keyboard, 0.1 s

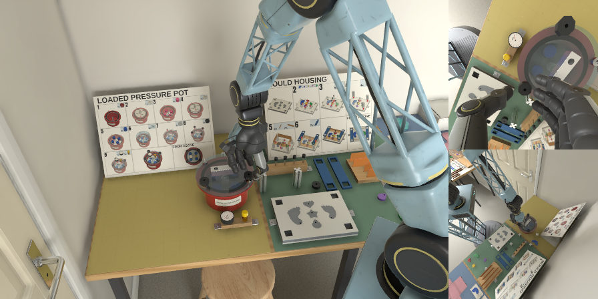R 44 811 883, 1 100 0, -57 1 82, 39, tips 0 -32 175, 30 30 178, 0 30 178, -30 30 178. Camera 974, -3 64 77, 100 4 0

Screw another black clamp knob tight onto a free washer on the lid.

> w1 q11
